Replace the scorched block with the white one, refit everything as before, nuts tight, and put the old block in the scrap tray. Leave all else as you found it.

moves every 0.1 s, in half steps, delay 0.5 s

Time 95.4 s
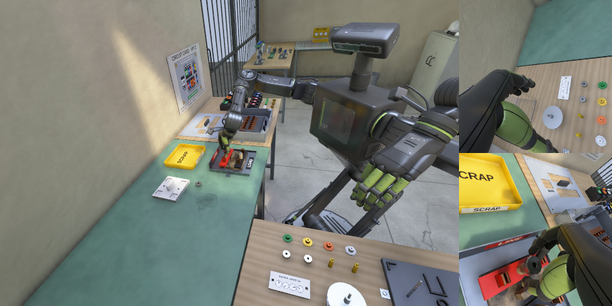C535 R482651474500600500461500592034t515522624i524572625m506572625r490541566l479539560e514584521 L575591336500600500593500536096t515512623i521394624m504394625r487393622l472396602e650593322

R502498503
hold
hold
Rt500504500i500496500m500495500
R501498502500496500500
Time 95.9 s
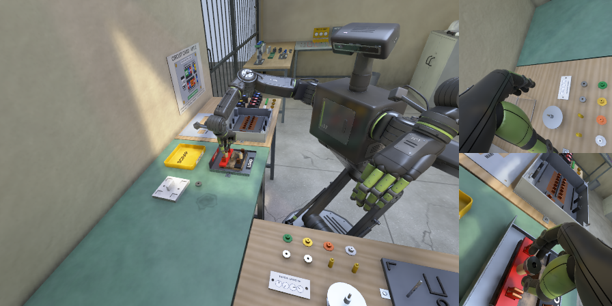C535 R482651474500600500531500595034t515522624i524572625m506572625r490541566l479539560e513580509 L575591336500600500593500536096t515512623i521394624m504394625r487393622l472396602e650593322

Rm500495500
R501498502500496500500t500503501i500496501m500495500
R499498503500494500500m500500499
R499498503498490501500t500503500i500495500
R501500502498480501500i500498499m500497499
R503500501500464500500t501509497i499496498m500492498r500500498l500501498
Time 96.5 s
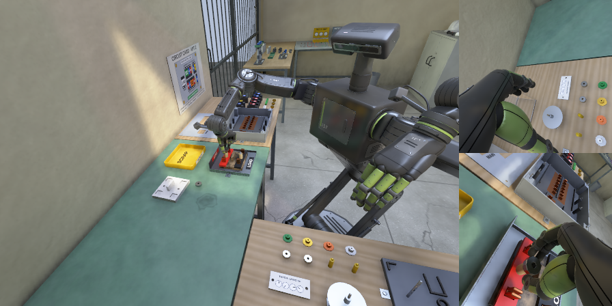C535 R482651474500600500530500595029t515525624i524569625m506568625r490541566l479539560e513580509 L575591336500600500593500536096t515512623i521394624m504394625r487393622l472396602e650593322

R503498501500436500500r500500497l501500497
R502496499500412500500t500510497i499494498e512476535
R502496499498400501500t499511497i499493498m500493498r500500497l501500497
R503496501498398501500t499513496i499492498m499492497r500500497
R504496500500398500500t499514496i499492498m499491497l500500497
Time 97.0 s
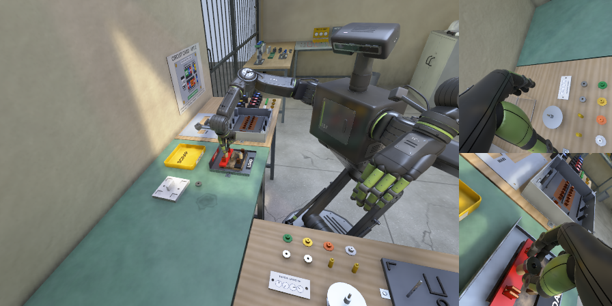C535 R482651474500600500517500599025t516527625i524566626m506567625r490541566l479539560e513580510 L575591336500600500593500536096t515512623i521394624m504394625r487393622l472396602e650593322

R504494500501398502500t499515496r500500497l500500498
R503494501499398503500i499491498m500490497l500500498
R506494501498398501500r499501497l500501498e542536599
R504494502498398501500
R502494503498400501500
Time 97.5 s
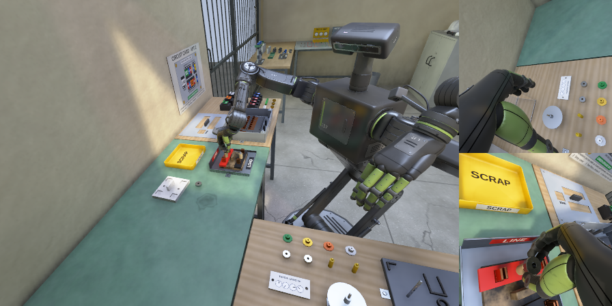C535 R482651474501600500436501577023t516528624i524566625m506566625r490541561l479539556e517576522 L575591336500600500593500536096t515512623i521394624m504394625r487393622l472396602e650593322

R502494503498408501500r500501498l500501499
R502496503498418501500
R502496503500424500500
R500496504500430500500
R500496504500436500500
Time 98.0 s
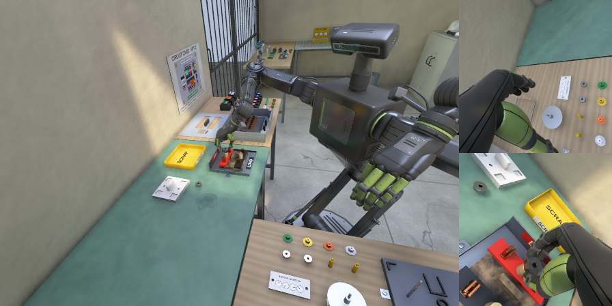C535 R483651474501600501400501500022t516529624i524565625m506567626r490541558l479540553e527581546 L575591336500600500593500536096t515512623i521394624m504394625r487393622l472396602e650593322

R499494506500436500500e500520504
R499496506499434498500e492536498
R499496506499432498500e485540491
R499496506499424498500e476540480
R499498506499412498500
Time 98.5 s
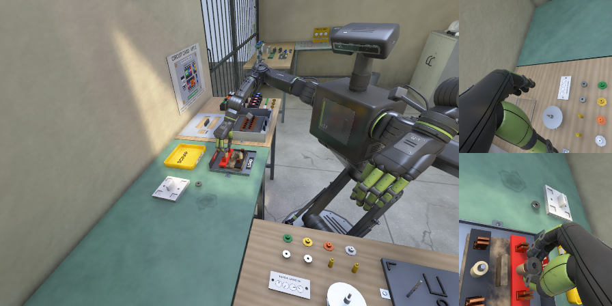C535 R483651474500600501434501425022t516529624i524565625m506567626r490542556l478541552e535587557 L575591336500600500593500536096t515512623i521394624m504394625r487393622l472396602e650593322

R498498504501402497500t498514496r500501500l500501499
R498498504501398497500
R498498504501398497500
R499500503501398497500
R500500500502398499500e456494410
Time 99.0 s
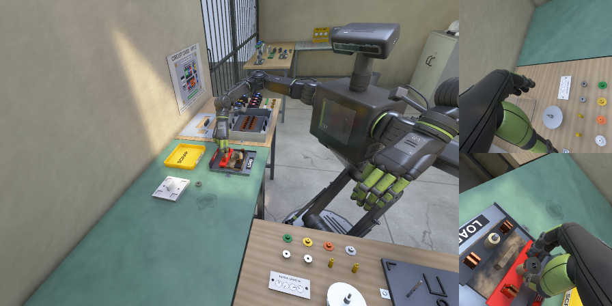C535 R483651474499600501497501400022t516529624i524565625m506567626r490542556l478541552e532595555 L575591336500600500593500536096t515512623i521394624m504394625r487393622l472396602e650593322

R500500500502398499500
R500498500502398499500e471490412
R500498500502398499500e482480424
R502496499502398499500e488470435
R502494499502398499500e494462448
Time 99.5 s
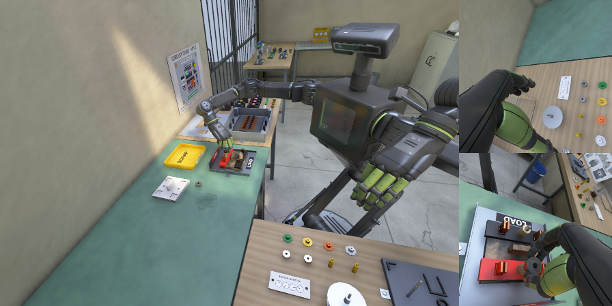C535 R483651475499600500581501441022t515529624i524565625m506567626r490543556l478542551e519599536 L575591336500600500593500536096t515512623i521394624m504394625r487393622l472396602e650593322

R502494499502416499500
R502494499502458499500
R503498501502490499500e498494489
Rt499512496i498494498
R503498501500500500500t499509498i498496499m501492497
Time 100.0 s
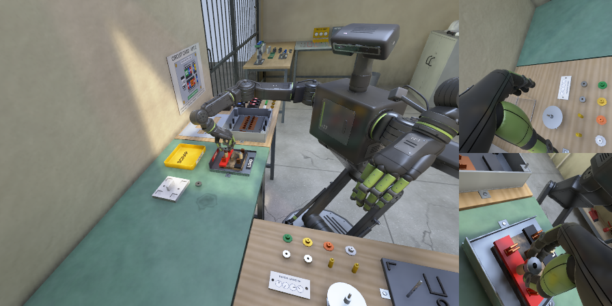C535 R482651475499600499594501533022t515529624i524565625m506567626r490543556l478542551e512594515 L575592336500600500593500536096t515512623i521394624m504394625r487393622l472396602e649593322

hold
Rt500512497i499495499m500491497
R502492499t500515496i499493498m499490496
R500482500t500516495e502486496
R495474510500518500500e504480502
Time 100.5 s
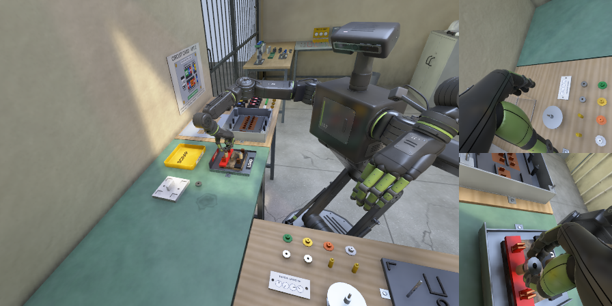C535 R482650474500600500581500558022t515529624i524565625m506567626r490543556l478542551e511590511 L575591336500600500593500536096t515512623i521394624m504394625r487393622l472396602e650592322

R484474531500556500500t501513496i499494498m500491496e504490518
R474482549500584500500t501510497i499496499m500492497e505506535
R468496559500592500500t502512497i499495499e506516543
R467504560500594500500t502515496m500492497e508516547
R466510559500594500500t502517495i499494498m500491496e513518551
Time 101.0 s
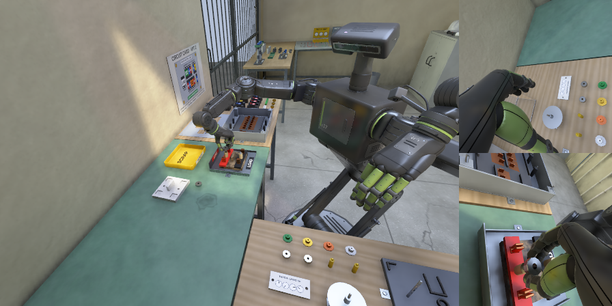C535 R482648474500600500582500557023t514528624i523565625m506566626r490543556l478542551e512589510 L575592336500600500593500536096t515512623i521394624m504394625r487393622l472396602e650593322

R469514557500592500500m500491497e517518558
R469516557500592500500e523516564
R470520554499594503500e525510571
R470528551499594503500e533512576
R475532546500592500500e538512573
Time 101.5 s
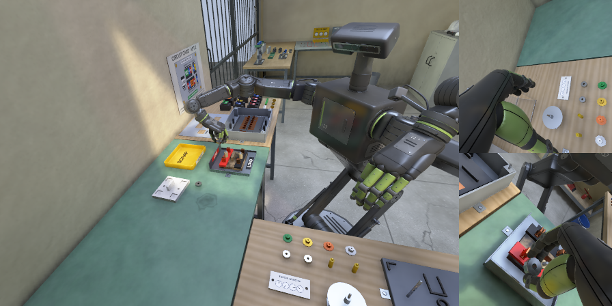C535 R474646487500600500598500480023t514527624i523565625m507566625r490543556l478542551e513590520 L575591336500600500593500536096t515512623i521394624m504394625r487393622l472396602e650593322

R479542539500592500500e549512576
R487548525499574503500e541516562
R496550509499538503500e521518530
R502540499e502512503
R502520499t501510497i500496499m499493497
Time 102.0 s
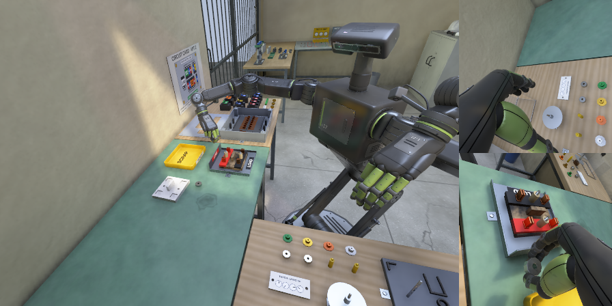C535 R465653502500600500546500411023t514528624i523565625m507566626r490543556l478542551e520594538 L575591336500600500593500536096t515512623i521394624m504394625r487393622l472396602e650593322

hold
hold
hold
Rt501511498
hold
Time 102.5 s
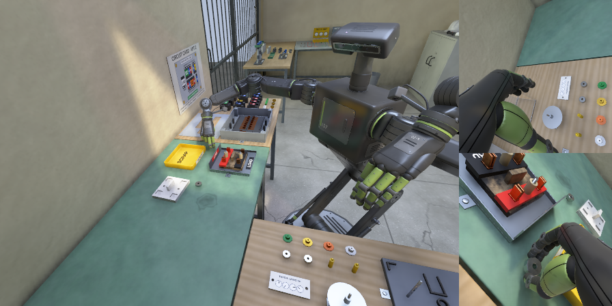C535 R462665506500600500504500400023t514528624i523565625m507566626r490543556l478542551e527598549 L575591336500600500593500536096t515512623i521394624m504394625r487393622l472396602e650593322

R503496498
hold
hold
hold
R501500502
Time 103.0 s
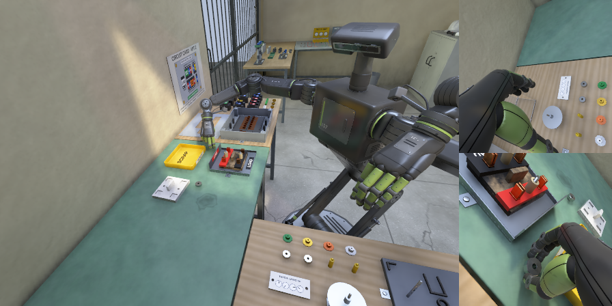C535 R462665506500600500504500400023t515527624i524565625m506566625r490543556l478542551e527598549 L575591336500600500593500536096t515512623i521394624m504394625r487393622l472396602e650593322

R501504502
R502508499
R502508499
R503506501
R503508501
R503496501
